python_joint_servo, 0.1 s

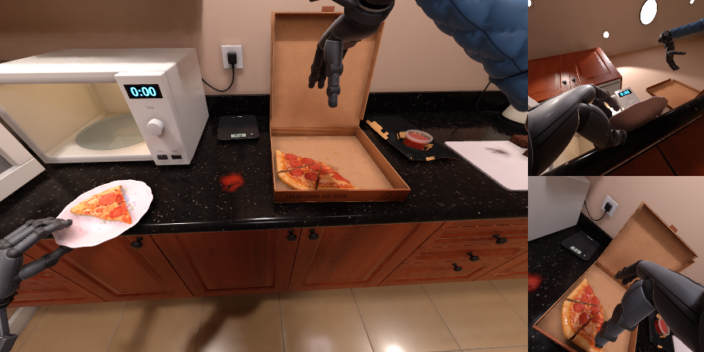R joints 110 31 -65 93 70 -102 55, 577 -153 1186, 0 0 -100, 100 0 0, 96, tips 17 -13 122, 29 106 124, 6 107 125, -18 107 121. L joints 0 12 48 96 127 -75 -86, 424 435 923, 83 -51 -21, -18 11 -98, 32, tips 17 -27 124, 27 -83 125, 6 -66 125, -14 -67 121. Torso joints 308. Camera 159 -4 1318, 75 -4 -66, -5 -100 0
right.servo_j([1.920, 0.546, -1.140, 1.623, 1.214, -1.777, 0.961])
right.gripper.move(0.096)
right.move_thumb(0.017, -0.013, 0.122)
right.move_index(0.029, 0.106, 0.124)
right.move_middle(0.006, 0.107, 0.125)
right.move_ring(-0.018, 0.107, 0.121)
left.servo_j([0.001, 0.214, 0.846, 1.673, 2.220, -1.301, -1.507])
left.gripper.move(0.032)
left.move_thumb(0.017, -0.027, 0.124)
left.move_index(0.027, -0.083, 0.125)
left.move_middle(0.006, -0.066, 0.125)
left.move_ring(-0.014, -0.067, 0.121)
torso.move(0.308)

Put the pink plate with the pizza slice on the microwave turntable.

left.gripper.move(0.026)
left.move_index(0.026, -0.072, 0.125)
left.move_ring(-0.015, -0.067, 0.121)
